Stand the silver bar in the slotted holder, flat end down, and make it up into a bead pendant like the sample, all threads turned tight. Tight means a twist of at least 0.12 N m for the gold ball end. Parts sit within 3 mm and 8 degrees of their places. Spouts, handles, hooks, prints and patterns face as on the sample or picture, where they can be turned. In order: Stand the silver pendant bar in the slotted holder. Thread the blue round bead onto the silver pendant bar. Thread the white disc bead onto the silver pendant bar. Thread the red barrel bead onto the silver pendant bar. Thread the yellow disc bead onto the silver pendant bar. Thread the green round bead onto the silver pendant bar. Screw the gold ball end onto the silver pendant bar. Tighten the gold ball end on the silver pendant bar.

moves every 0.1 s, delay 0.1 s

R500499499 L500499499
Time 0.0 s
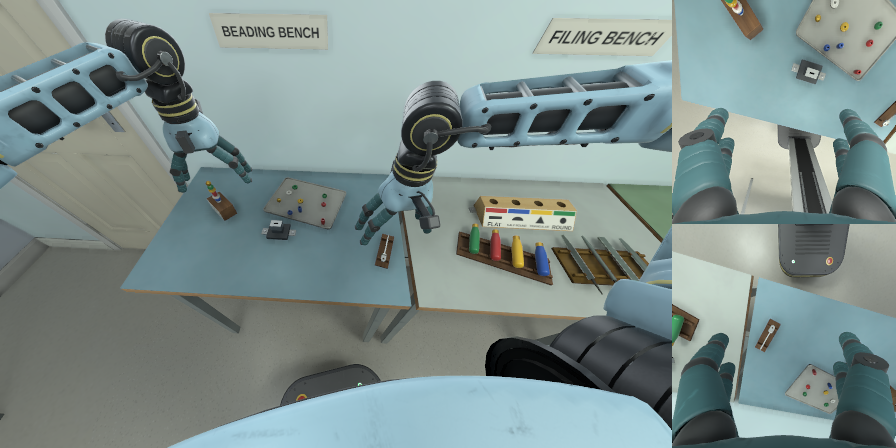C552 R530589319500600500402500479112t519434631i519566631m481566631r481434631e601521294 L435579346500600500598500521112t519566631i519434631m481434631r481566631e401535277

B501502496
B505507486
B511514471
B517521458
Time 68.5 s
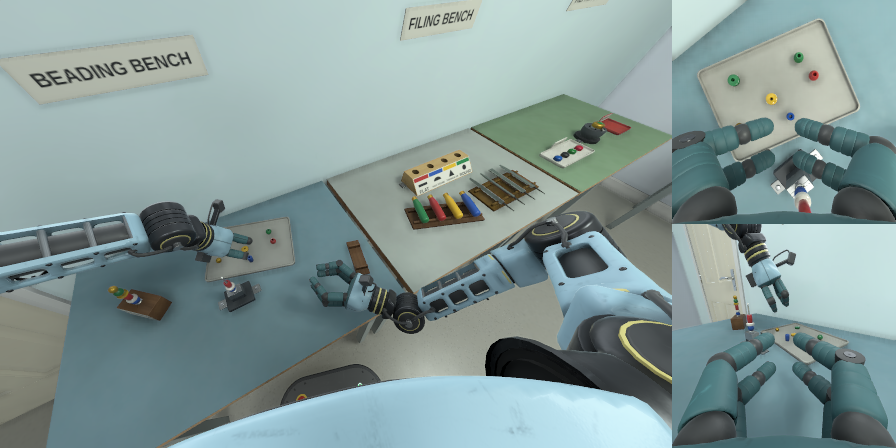C552 R490628309407500537537501593019t519483632i519517631m481517631r481483631e597577299 L432629333508592538598500480018t519517609i519483609m481484609r481517609e382546257

L494537548500502501500
L496533534500502501500
L497528519
L498519507
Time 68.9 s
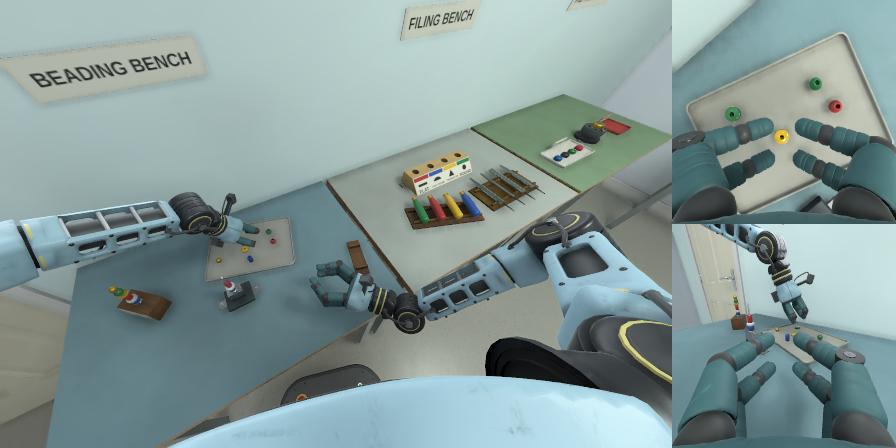C552 R490628309407500537537501593019t519483632i519517631m481517631r481483631e597577299 L431640347508593536598500478018t519517609i519483609m481484609r481517609e390551269

hold
hold
L500501499
hold
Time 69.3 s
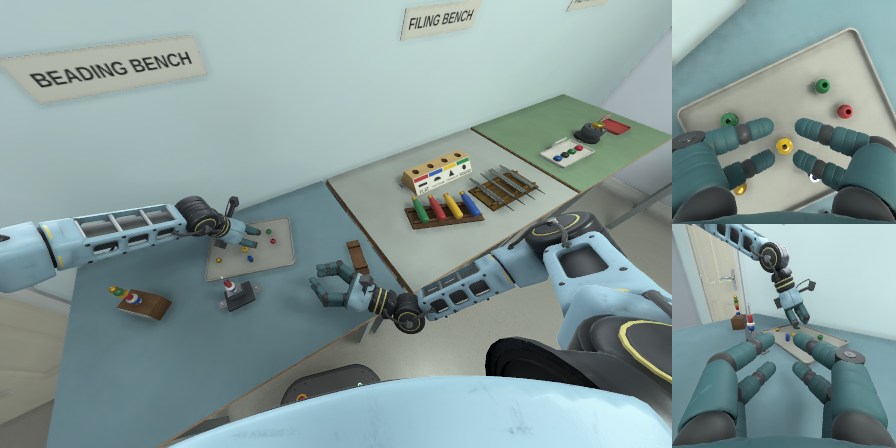C552 R490628309407500537537501593019t519483632i519517631m481517631r481483631e597577299 L430643348508593536598500478018t519517609i519483609m481484609r481517609e392554271

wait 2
L501507499500498500500
L501514498501496500500
L501520498
L501520499t500495500i500505500m500505500r500495500
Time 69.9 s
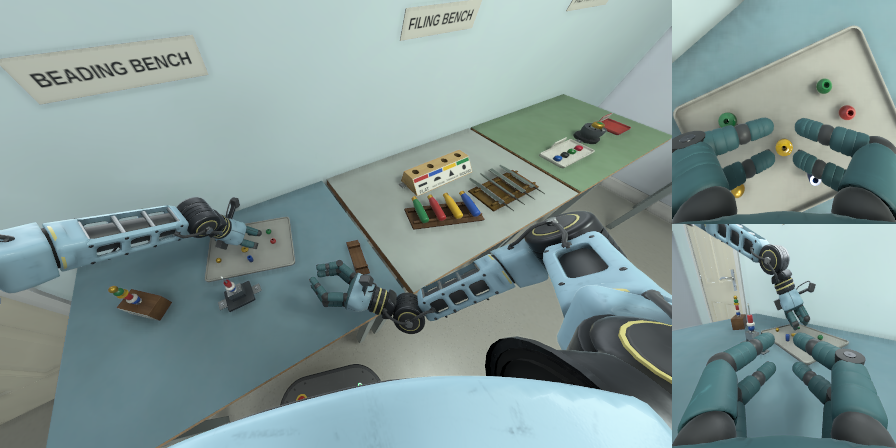C552 R490628309407500537537501593019t519483632i519517631m481517631r481483631e597577299 L430645348507593537598500480018t519517609i519483609m481484609r481517609e392555271

L500515499
L500509499t500495500i500505500m500505500r500495500
L500504499t500495500i500505500
Lt500495501i500505500m500500499r500500499
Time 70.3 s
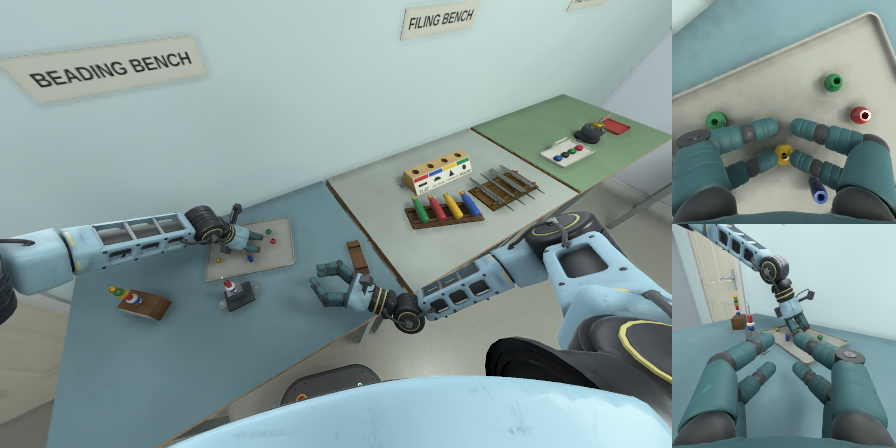C552 R490628309407500537537501593019t519483632i519517631m481517631r481483631e597577299 L430650348507593537598500481009t519512609i519487609m481487610r481513609e393558272

Lt500495500i500505500
Lt500495500i500505500
Lt500500499i500501499m500502499r500498499
Lt500499498i500502497m500504498r500496498
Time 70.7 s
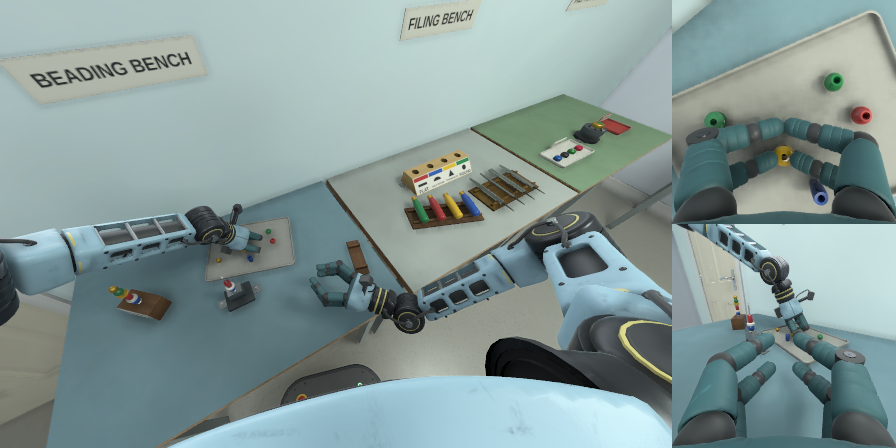C552 R490628309407500537537501593019t519483632i519517631m481517631r481483631e596577299 L430651348507593537598500481000t519506609i519493609m481487608r481514608e393558272

Lt500500499i500501498m500503500r500497500
Lt500499499i500502498m500504499r500496499
Li500500499m500503499r500497499
L500500499r500497499
hold
L500499499
Lt500499499i500503498m500505498r500495498
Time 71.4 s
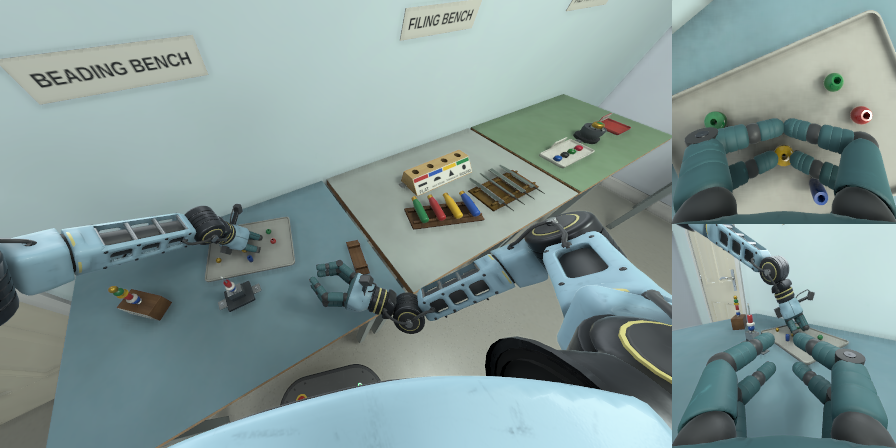C552 R490628309407500537537501593019t519483632i519517631m481517631r481483631e596577299 L430651348507593537598500481000t519506608i519492608m481487609r481514609e394558272

Lt500498498i500505497m500507496r500493496
L500499499
L500498499t500500501i500500501m500503499r500497499
L500497499i500500501
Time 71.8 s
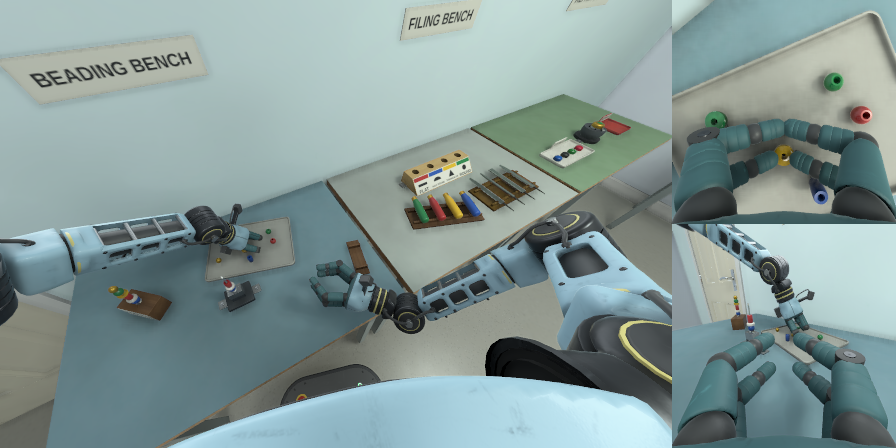C552 R490628309407500537537501593019t519483632i519517631m481517631r481483631e597577299 L430650348507593537598500481000t519506607i519494607m481487609r481513609e393558272

L500496499
Lt500500499i500500499
hold
Li500501499
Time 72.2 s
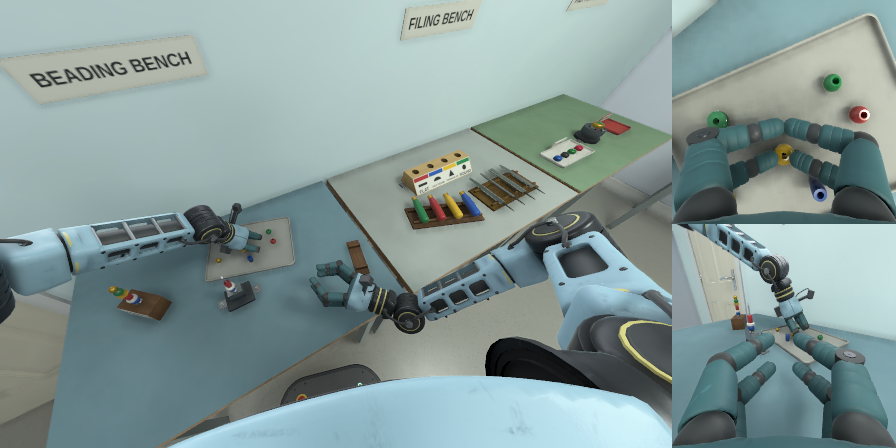C552 R490628309407500537537501593019t519483632i519517631m481517631r481483631e597577299 L430650348507593537598500481000t519507608i519493608m481487609r481513609e393558272

Lt500498499i500503498m500505497r500495497
Lt500497498i500505497m500507495r500493495
hold
L500498499t500500501i500499500m500503498r500497498
L500490499i500499500
L501480498e496487497
L502466492t500500499
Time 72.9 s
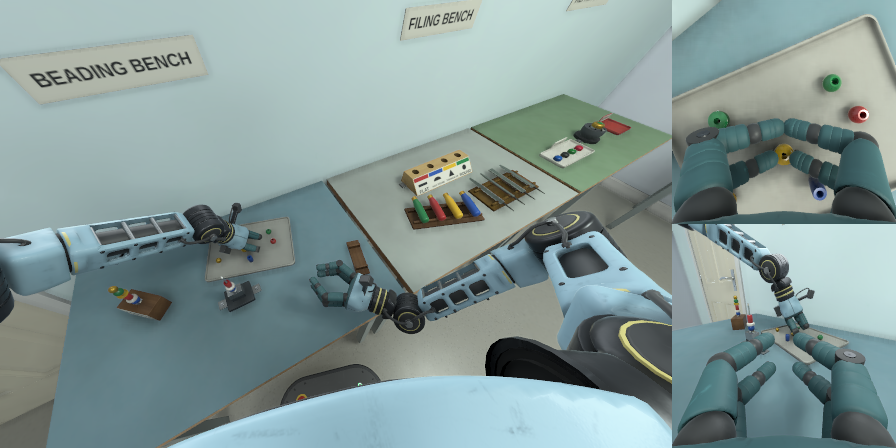C552 R490628309407500537537501593019t519483632i519517631m481517631r481483631e597577299 L430649348507592537598500481000t519507609i519493608m481487609r481513609e393557272

L503455482t500499498i500503498m500505497r500495497
L505451468t500497498i500505497m500507496r500493496
L506453454m500507495
L508456445t500500501i500500501m500503498r500497498
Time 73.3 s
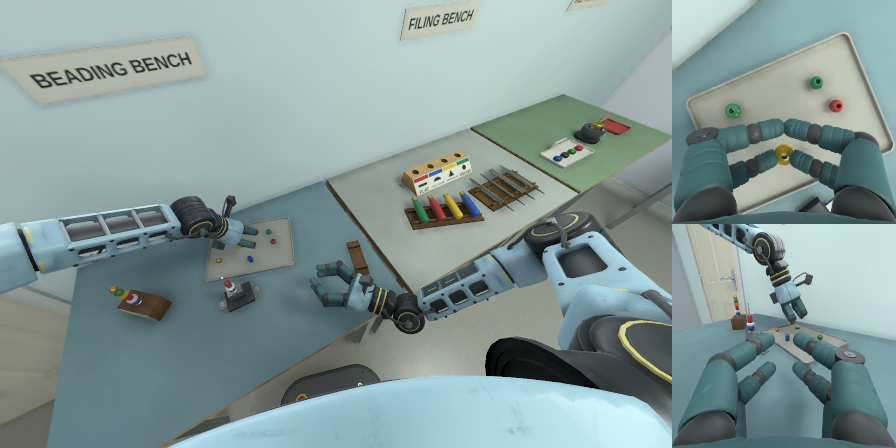C552 R490629309407500537537501593019t519483632i519517631m481517631r481483631e596577299 L431637344507592538598501481000t519506608i519494607m481487609r481513609e388551267

L509457441t500501500
L509458440i500499500e479485457
L509460441i500500499
L508471448t500499500i500502499m500504498r500496498
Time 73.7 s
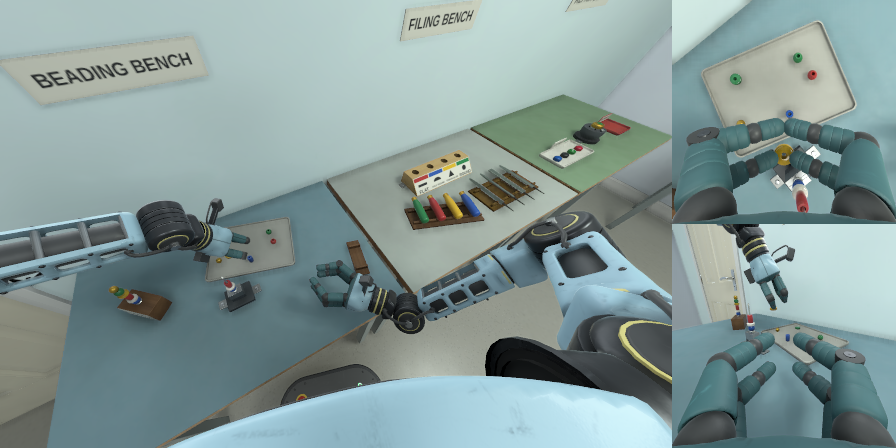C552 R490629309407500537537501593019t519483632i519517631m481517631r481483631e597577299 L433623327507592538598501481000t519507608i519493608m481487609r481513609e380545254

L507484457t500497498i500504497m500506496r500494496
L504495472i500505497m500507495r500493495
L502502485t500499499i500502499m500505497r500495497
Lt500500501i500499500m500503498r500497498
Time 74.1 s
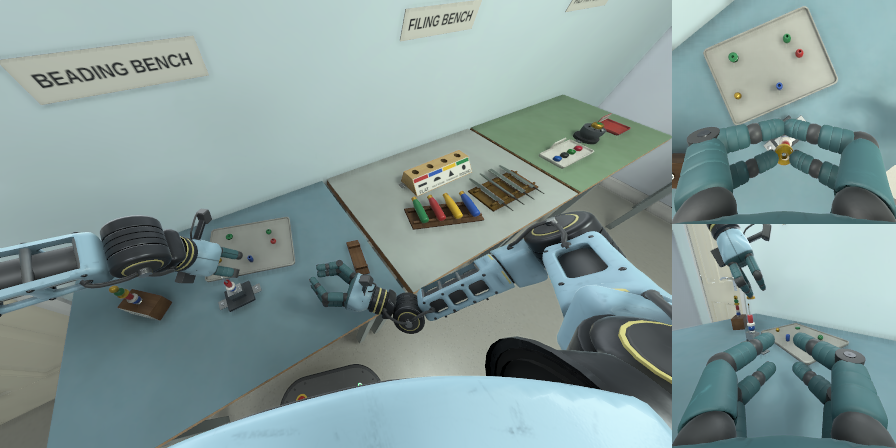C552 R490628309407500537537501593019t519483632i519517631m481517631r481483631e596577300 L435616313507592538598501481000t519506608i519494607m481487609r481513609e376544244

hold
hold
hold
Lt500499498i500503498m500505497r500495497
Lt500497497i500505496m500507495r500493495
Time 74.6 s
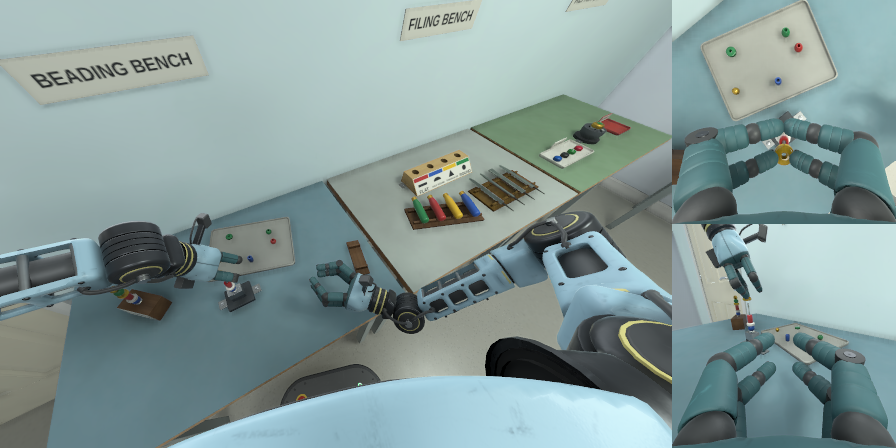C552 R490629309407500537537501593019t519483632i519517631m481517631r481483631e597577299 L435617311507592537598500481000t519506608i519493608m481487609r481513609e376544243

Li500505497
Lt500500501i500500501m500503498r500497498
Lt500501501i500500501
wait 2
L501503499t500499499i500501499m500504498r500496498
L501507500t500497498i500504497m500506496r500494496
L501514500m500507496r500493496
L501519499t500499499i500502498m500505497r500495497
